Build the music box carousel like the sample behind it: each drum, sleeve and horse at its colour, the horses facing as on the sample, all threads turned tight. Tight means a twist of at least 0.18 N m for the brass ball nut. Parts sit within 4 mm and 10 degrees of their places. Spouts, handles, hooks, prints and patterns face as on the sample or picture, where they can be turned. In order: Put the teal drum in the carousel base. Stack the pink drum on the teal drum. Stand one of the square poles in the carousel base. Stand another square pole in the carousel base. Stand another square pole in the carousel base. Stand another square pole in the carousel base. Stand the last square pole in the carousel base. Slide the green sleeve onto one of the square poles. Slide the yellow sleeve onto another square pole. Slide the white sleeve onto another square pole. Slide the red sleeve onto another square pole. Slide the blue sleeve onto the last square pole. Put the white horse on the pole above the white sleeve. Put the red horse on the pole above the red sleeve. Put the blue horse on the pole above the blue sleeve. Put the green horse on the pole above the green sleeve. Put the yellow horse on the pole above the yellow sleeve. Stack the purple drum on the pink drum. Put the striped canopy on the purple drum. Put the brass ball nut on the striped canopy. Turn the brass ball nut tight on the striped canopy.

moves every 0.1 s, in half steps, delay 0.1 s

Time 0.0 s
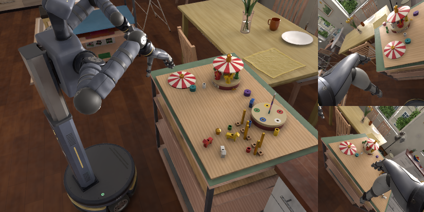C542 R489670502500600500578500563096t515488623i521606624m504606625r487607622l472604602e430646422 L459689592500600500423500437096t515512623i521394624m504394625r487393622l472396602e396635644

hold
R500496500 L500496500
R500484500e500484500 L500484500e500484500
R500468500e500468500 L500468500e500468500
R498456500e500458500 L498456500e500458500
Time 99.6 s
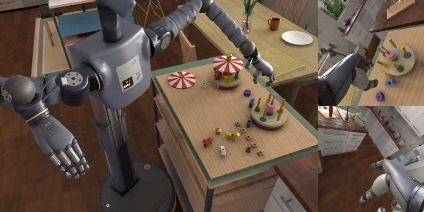C542 R432643359500600500577500436096t515488623i521606624m504606625r487607622l472604602e342618403 L621712525504599511405500532041t515481624i524425625m506425625r490460566l479460558e547621574

L443482546500512500500
L426484558500516502500
L416488566500516502500
L411494567500516500500
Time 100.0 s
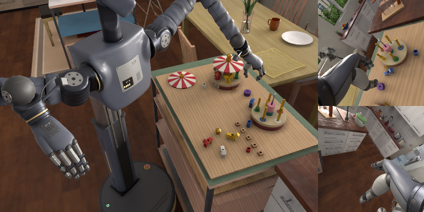C542 R432643359500600500577500436096t515488623i521606624m504606625r487607622l472604602e342618403 L609708535505599510409501541041t515481624i524425625m506425625r490460566l478461559e538605575

L411502567502518500500
L413510567501518502500
L416518566501516502500
L416524564501516502500
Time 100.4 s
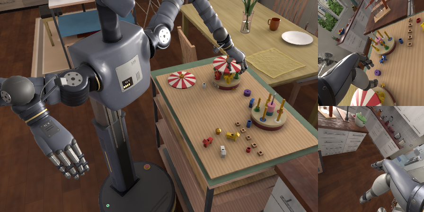C542 R432643359500600500577500436096t515488623i521606624m504606625r487607622l472604602e342618402 L588708551507599509415501553041t515481624i524425625m506425625r490460566l478461559e517601586

L416530564500518502500
L419538562500518502500
L424548557501518502500
L429560554502520500500
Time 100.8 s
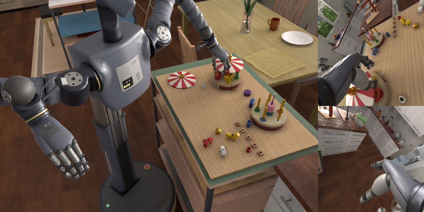C542 R432643359500600500577500436096t515488623i521606624m504606625r487607622l472604602e342618402 L572714563507599508422501563041t515481624i524425625m506425625r490460566l478461559e506603591

L439574547500520500500
L451584539500520502500
L469586525501518502500
L484580513501516502500
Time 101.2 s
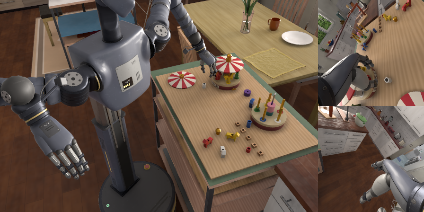C542 R432643359500600500577500436096t515488623i521606624m504606625r487607622l472604602e342618402 L558730573508599506433501574041t515481624i524425625m506425625r490460566l478461559e500615596

L493560504
L498538501
L500518500
hold
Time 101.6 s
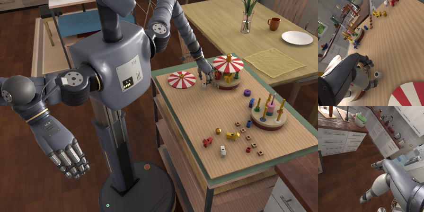C542 R432643359500600500577500436096t515488623i521606624m504606625r487607622l472604602e342618402 L556743575508599506438500578041t515481624i524425625m506425625r490460566l478461559e503626598

hold
hold
L500506500t500496500i499502500m500503500
L498514500500500498500t500495500i499504500m500505500
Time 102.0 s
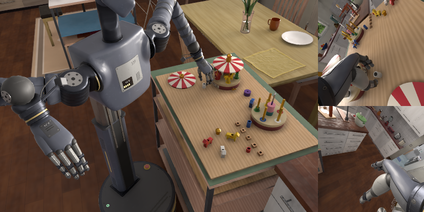C542 R432643359500600500577500436096t515488623i521606624m504606625r487607622l472604602e342618403 L556744575508599506438500578041t515481624i524425625m506425625r490460566l478461559e503626598

L498520500t500495500
L500524500t500495500i500504500m500505500
L500520500t500496500i500504500m500505500
L500514500t500496500m500505500
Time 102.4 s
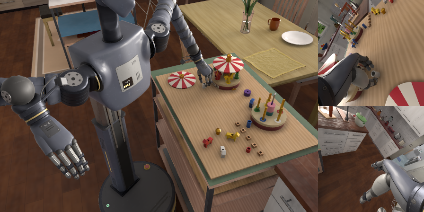C542 R432643359500600500577500436096t515488623i521606624m504606625r487607622l472604602e342618403 L556748575509599507438500578031t515475625i523429625m506430625r490460566l478461559e503631599

L500508500t500495500i500504500m500505500
Lt500495500m500505500
Lt500496500i500504500m500505500
Lt500495500i500504500m500505500
